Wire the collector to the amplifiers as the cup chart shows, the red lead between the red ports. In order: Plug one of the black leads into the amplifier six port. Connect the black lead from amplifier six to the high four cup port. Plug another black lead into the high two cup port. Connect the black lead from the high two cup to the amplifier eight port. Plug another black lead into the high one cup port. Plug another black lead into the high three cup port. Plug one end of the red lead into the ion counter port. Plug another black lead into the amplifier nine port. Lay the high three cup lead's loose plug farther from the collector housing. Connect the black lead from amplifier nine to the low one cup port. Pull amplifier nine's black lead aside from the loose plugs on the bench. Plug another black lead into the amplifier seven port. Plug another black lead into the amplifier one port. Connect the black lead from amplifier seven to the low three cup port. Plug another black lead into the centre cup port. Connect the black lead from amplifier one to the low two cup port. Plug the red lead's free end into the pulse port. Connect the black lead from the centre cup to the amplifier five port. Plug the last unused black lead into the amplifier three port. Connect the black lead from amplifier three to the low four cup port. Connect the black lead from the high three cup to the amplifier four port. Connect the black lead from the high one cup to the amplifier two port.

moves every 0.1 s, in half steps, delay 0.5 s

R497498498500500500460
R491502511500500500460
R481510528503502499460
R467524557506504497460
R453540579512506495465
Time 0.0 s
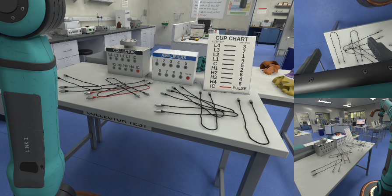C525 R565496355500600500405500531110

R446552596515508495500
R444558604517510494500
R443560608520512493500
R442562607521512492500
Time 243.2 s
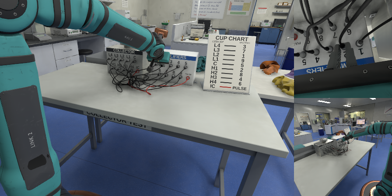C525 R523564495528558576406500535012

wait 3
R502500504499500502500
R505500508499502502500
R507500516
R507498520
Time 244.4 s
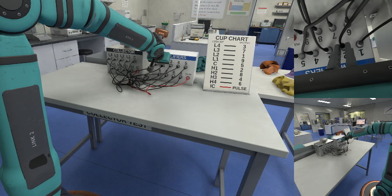C525 R523565497528559576406500535012

hold
R501498503
R498498499500500500500
hold
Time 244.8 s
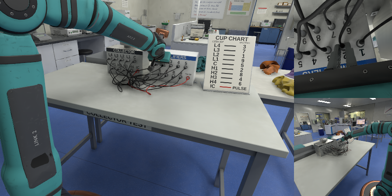C525 R524565498528559576406500535012

hold
R498498499
hold
hold
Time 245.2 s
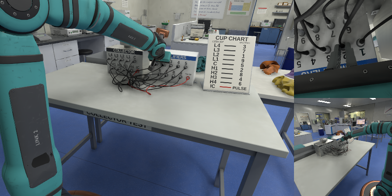C525 R525565500528558576406500535012

R498498499500500500511
hold
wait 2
R496488491
R490474478
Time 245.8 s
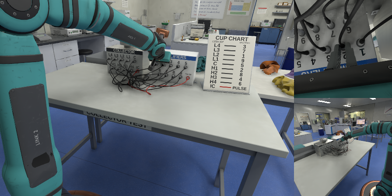C525 R525565500529559576406500535012

R480458463
R467446450
R448446442500500500504
R425456438
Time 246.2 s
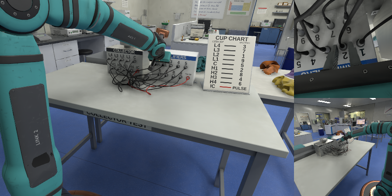C525 R524565499528559576406500535023

R408468432
R400480425
R400486421
R403492417
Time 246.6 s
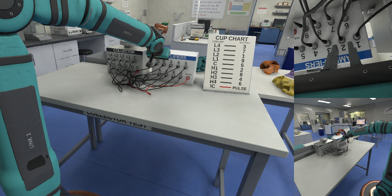C525 R521558493528559576406500535024

R408494420
R415496424
R429496435497498501500
R443496448
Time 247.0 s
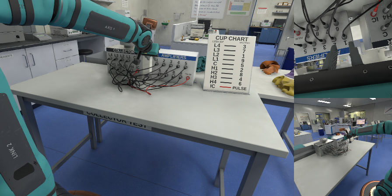C525 R505553482529558576407500535027

R462496466
R479498481
hold
hold
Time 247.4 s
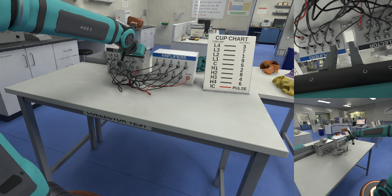C525 R490552468529558576407500536027

hold
hold
hold
hold
